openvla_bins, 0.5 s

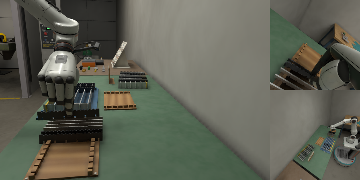R -217 66 664, -3 97 25, 13 25 -96, 0, tips 21 55 176, 23 75 178, 9 64 89, -14 60 80, -31 59 72. Base. Camera 344, 2 -96 -26

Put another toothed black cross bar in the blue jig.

101 97 216 123 132 135 0 128 128 128 128 128 128 128 128 128 128 128 128 128 128 128 128 128 128
